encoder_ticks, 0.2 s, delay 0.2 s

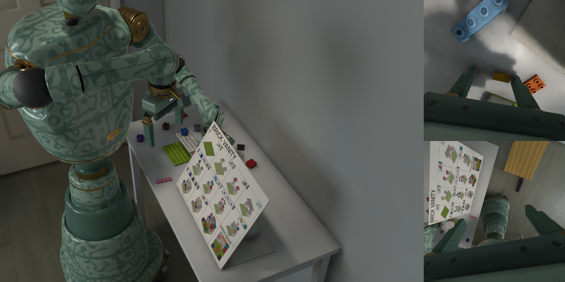R joints 125 24 -105 88 -96 109 -154, 465 -103 512, 0 0 -100, 0 -100 0, 110. L joints 3 41 -27 95 64 -92 37, 321 340 15, -1 0 -100, -25 -97 0, 67. Torso joints 418. Base. Camera 1122 -869 1302, -43 64 -63, 83 56 2
3475,2317,849,3053,953,3285,293,110,2080,2514,1744,3135,2775,1002,2474,67,418,0,0,2048

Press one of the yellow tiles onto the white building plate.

3475,2317,849,3053,953,3285,292,110,2079,2514,1744,3136,2776,1002,2475,33,418,0,0,2048
